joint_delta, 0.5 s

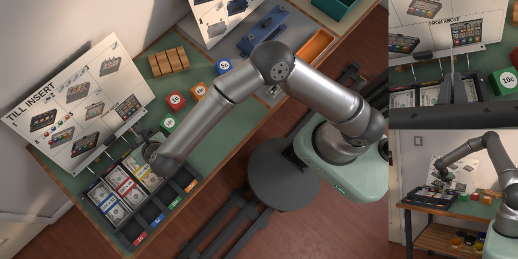R joints 63 52 45 90 -90 66 -65, 503 -470 121, -6 -67 -74, -100 9 0, 2. Torso joints 521. Base. Camera 590 -143 1038, -24 -23 -94, -70 71 1

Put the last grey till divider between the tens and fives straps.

R395560507378501530446498 B500500500
